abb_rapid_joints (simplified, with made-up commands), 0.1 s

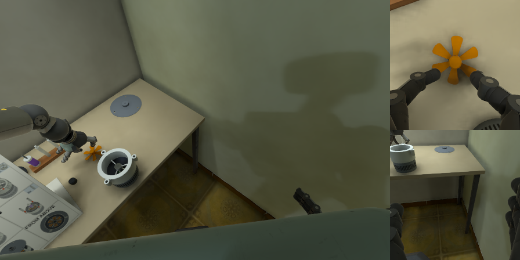R joints -65 -4 53 129 -72 33 86, 180 -276 227, 80 55 -23, 58 -81 10, 126, tips 0 -75 145, 23 74 147, 0 74 147, -23 74 147. L joints 83 58 -117 87 -47 -15 -130, 566 442 80, 26 11 -96, 38 -92 0, 35, tips 0 28 145, 23 -103 129, 0 -25 147, -23 -96 135. Torso joints 895. Base. Camera 123 -7 774, 57 -7 -82, -11 -99 0
T_ROB_R: MoveAbsJ [-65.4,-4.2,52.7,129.1,-71.8,33.3,86.4], v10, fine, tool0;
T_ROB_R: g_MoveTo 126.1;
T_ROB_R: Set_thumb [0.0,-75.3,145.1];
T_ROB_R: Set_index [23.0,73.6,146.7];
T_ROB_R: Set_middle [0.0,73.6,146.7];
T_ROB_R: Set_ring [-23.0,73.6,146.7];
T_ROB_L: MoveAbsJ [83.2,58.1,-117.0,86.7,-46.7,-14.7,-130.0], v10, fine, tool0;
T_ROB_L: g_MoveTo 35.5;
T_ROB_L: Set_thumb [0.0,27.7,144.6];
T_ROB_L: Set_index [23.0,-102.8,129.0];
T_ROB_L: Set_middle [0.0,-25.5,146.7];
T_ROB_L: Set_ring [-23.0,-96.2,134.7];
Set_torso [895.2];
Set_base [0.0,0.0,0.0];

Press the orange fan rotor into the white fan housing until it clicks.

T_ROB_L: MoveAbsJ [81.6,56.9,-117.2,84.8,-44.8,-14.6,-130.8], v80, fine, tool0;
T_ROB_L: g_MoveTo 36.1;
T_ROB_L: Set_thumb [0.0,28.0,144.7];
T_ROB_L: Set_index [23.0,-103.0,129.1];
T_ROB_L: Set_middle [0.0,-25.9,146.7];
T_ROB_L: Set_ring [-23.0,-99.7,131.4];
Set_base [0.0,-0.1,0.0];
